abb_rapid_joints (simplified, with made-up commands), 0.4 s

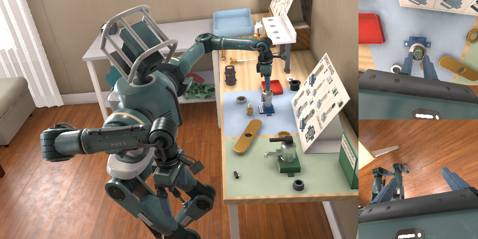R joints 16 124 -2 104 125 -96 10, 317 -450 328, 0 0 -100, 0 -100 0, 110. L joints 113 82 -110 94 -88 88 -163, 425 494 147, 8 1 -100, 9 -100 -1, 25. Torso joints 306. Base. Camera 645 -1052 1023, -35 75 -55, 93 34 -13
T_ROB_R: MoveAbsJ [16.0,123.6,-2.2,103.9,125.4,-96.3,10.4], v10, fine, tool0;
T_ROB_R: g_MoveTo 110.0;
T_ROB_L: MoveAbsJ [113.2,81.9,-110.1,94.3,-88.3,88.1,-163.1], v10, fine, tool0;
T_ROB_L: g_MoveTo 24.7;
Set_torso [306.3];
Set_base [0.0,0.0,0.0];

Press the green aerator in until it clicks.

T_ROB_R: MoveAbsJ [16.0,123.6,-2.2,104.0,125.3,-96.2,10.4], v10, fine, tool0;
T_ROB_L: MoveAbsJ [112.3,78.3,-110.7,89.9,-86.3,91.5,-164.0], v50, fine, tool0;
Set_base [-0.1,0.0,0.0];
